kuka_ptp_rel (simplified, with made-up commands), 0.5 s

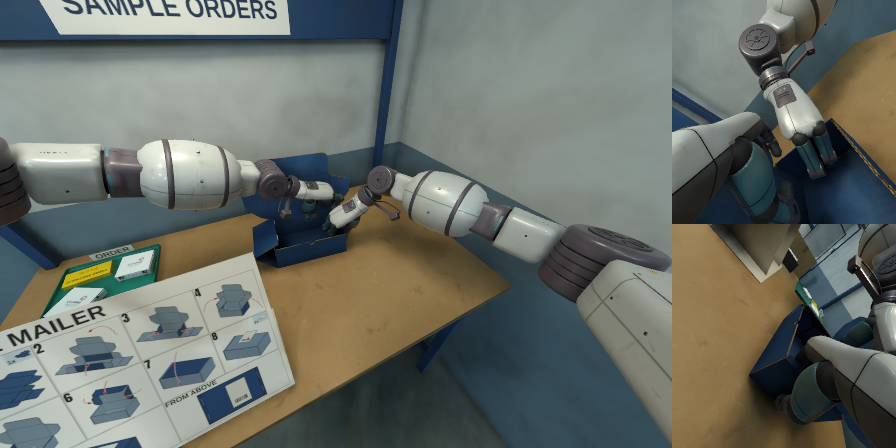R joints 100 29 -80 79 104 -57 -79, 816 20 29, 31 13 -94, -36 93 1, 3, tips 21 50 151, 29 73 153, 6 74 153. L joints 125 42 -114 95 85 -17 -10, 847 77 94, 34 -9 -94, -43 87 -24, 27, tips 24 -25 133, 25 -91 135, 8 -55 93. Torso joints 425. Base. Head 3 40. Camera 225 4 567, 77 4 -64, 5 -100 0

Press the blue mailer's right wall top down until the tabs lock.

R: GRIP(0.0)
R: SET_index({index_x 0.1, index_y 1.1, index_z 0.0})
R: SET_middle({middle_x -0.2, middle_y -1.2, middle_z -1.2})
L: PTP_REL {A1 -1.48, A2 -0.18, A3 -0.54, A4 -0.20, A5 -6.03, A6 1.24, A7 5.54}
L: GRIP(27.1)
